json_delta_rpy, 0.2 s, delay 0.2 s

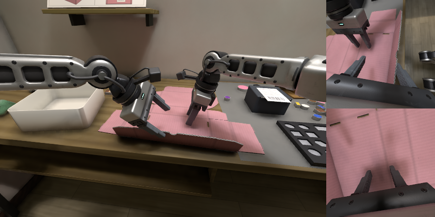R 575 -66 17, 4 27 -96, 99 -13 0, 50. L 472 26 75, 24 -61 -75, -91 12 -39, 81. Base. Head 3 32. Camera 126 5 331, 85 5 -53, 6 -100 0

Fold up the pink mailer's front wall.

{"left": {"position": {"x": 20.4, "y": -3.5, "z": -21.1}, "rotation": {"roll": 2.5, "pitch": 2.6, "yaw": 0.7}}}
